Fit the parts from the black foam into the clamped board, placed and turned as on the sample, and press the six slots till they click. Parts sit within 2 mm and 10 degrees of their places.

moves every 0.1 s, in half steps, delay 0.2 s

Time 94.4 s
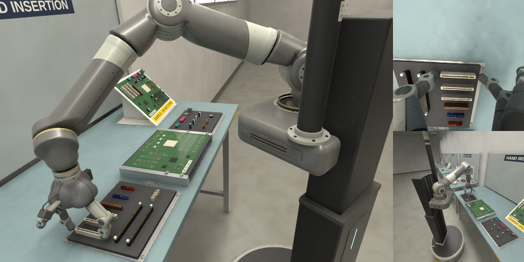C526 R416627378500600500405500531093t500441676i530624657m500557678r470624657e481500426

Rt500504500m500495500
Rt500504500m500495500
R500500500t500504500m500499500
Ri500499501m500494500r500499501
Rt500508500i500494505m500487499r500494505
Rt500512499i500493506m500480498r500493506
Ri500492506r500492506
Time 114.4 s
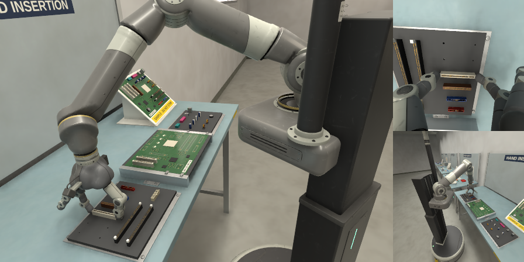C526 R422627395500600500405500531081t500445676i530624658m500550678r470624657e485493436

R500492500i500492506r500492506
R500484500i500492506r500492506
R502478500i500492505r500492505
R503470507i500492505r500492505
R505460517i500493504r500492505e517476521
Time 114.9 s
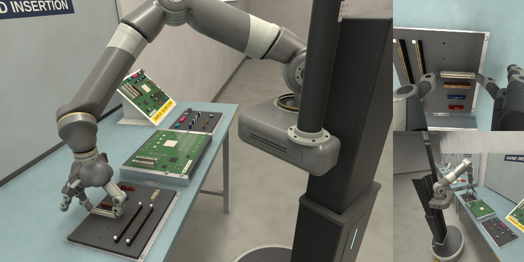C526 R422625395500600500405500531079t500446676i530612667m500548678r470613666e485492436

R514454539i500492504r500492505
R524454567r500492505
R530456590i500494503r500494503
R536466603i500494503
R537476607
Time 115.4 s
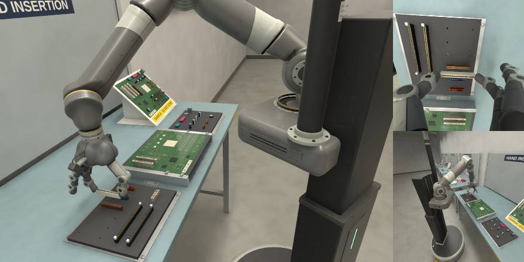C526 R426613407500600500405500531079t500446676i530600674m500548678r470600675e492483443

R537484607r500498500
R537490609
R539496612r500498501
R539504612e539492557
R537514609
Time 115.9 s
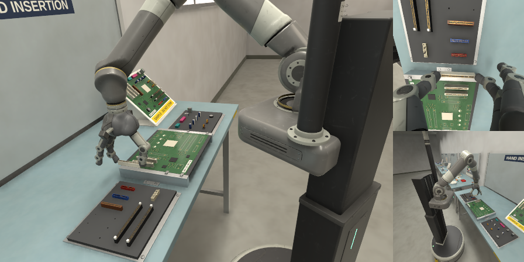C526 R436608437500600500405500531079t500446676i530595676m500548678r470595676e505473458

R535524599
R527532581
R519532556
R510530526
R505522507
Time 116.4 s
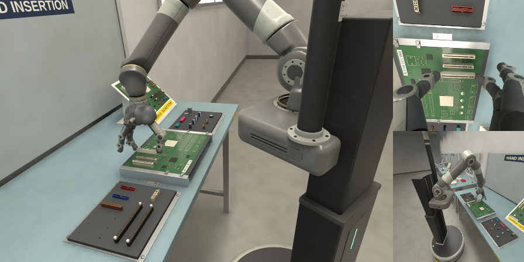C526 R445614463500600500405500531079t500446676i530595676m500548678r470595676e513473472

hold
hold
R500498500
hold
hold
hold
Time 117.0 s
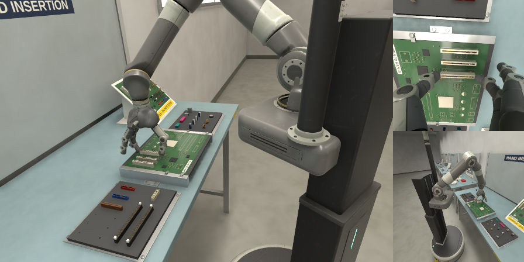C526 R446617465500600500405500531079t500446676i530595676m500548678r470595677e513476474

hold
R500504500500500502500
R500508500501500504500
R500508500
R500506500
R500506502
R500506502
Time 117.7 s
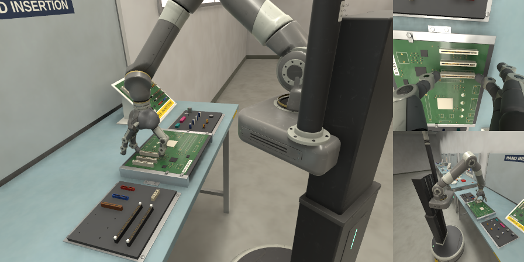C526 R446618465499600501405498531079t500446676i530595676m500548678r470595677e512476474

R500506500
hold
R500502500
hold
hold
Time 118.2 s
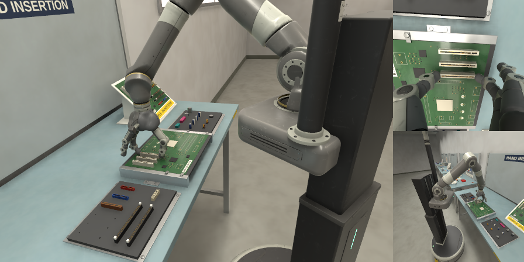C526 R446620465499600501405498531079t500446676i530595676m500548678r470595677e511477474

R500500500
Rt500517498i500501499m500476496r500501499
R500504500t500526496i500502499m500464491r500502499
R500508500t500528496i500501499m500460490r500501499
R500512500t500529495
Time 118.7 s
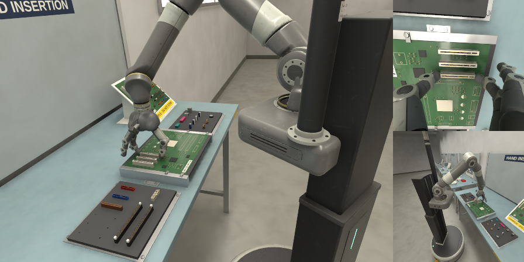C526 R446620465499600501405498531079t500446676i530595676m500548678r470595676e511477474

R500516500i500499500r500499500
R500516500t500528495
R500514500
R500512500
R500508500
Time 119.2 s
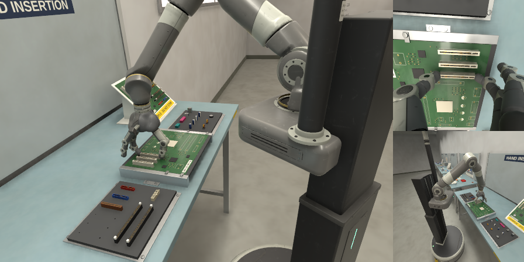C526 R446621465499600501405499531078t500446676i530595676m500548677r470595676e511477474

R500504500
R500500500
R500500500
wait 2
Rt500514499m500479497
Rt500499500m500499500
R500496500m500501500
R500490500t500499500
R497482491
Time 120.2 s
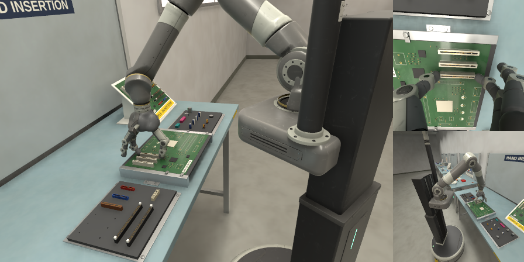C526 R446621465499600501405499531079t500446676i530595676m500548678r470595676e511477474

R492480474t500490500i500529482m500495500r500529482
R482482448t500494501i500524486r500524486
R472486423t500501501i500512493m500489499r500512493
R467492403t500502500i500510492m500511501r500510492e468506462
R464496395498500498500e462514459
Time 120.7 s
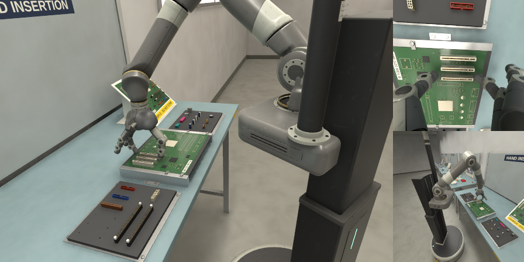C526 R444616459498600501405498531084t500439676i530615665m500546678r470615665e511475470

R463500393e458516449
R463502391m500505499e458518445
R463506389e456524444
R463512391e456528444
R466518399
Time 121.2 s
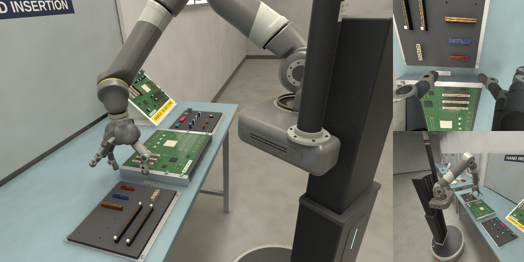C526 R434616430500600500405500532092t500441676i530624657m500557679r470624657e500478457

R471522416500498500500
R479522440
R491524470
R498518489
hold
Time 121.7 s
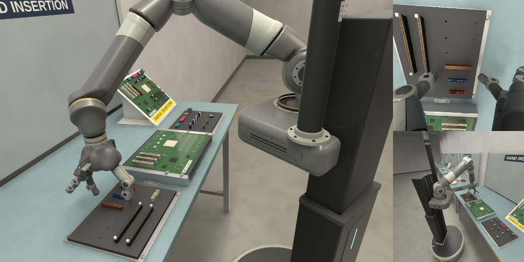C526 R425621405501600501405500531092t500441676i530624657m500557678r470624657e489487443

hold
hold
hold
hold
R500500500
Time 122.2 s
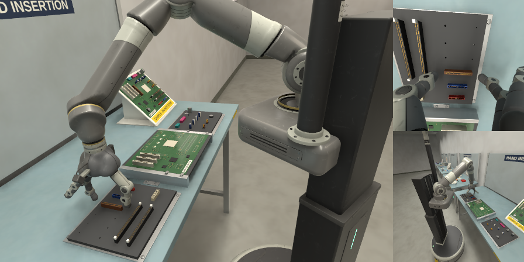C526 R425623404500600500405500531092t500441676i530624657m500557678r470624657e488488442

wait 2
R500502500t500505500m500495501
R500504500
R500506500m500496500
R500510500m500496500
R500514500t500509499i500497502m500486498r500497502
R500514502t500502500i500500499m500496500r500500499
R502510502t500499500i500501499m500503500r500501499
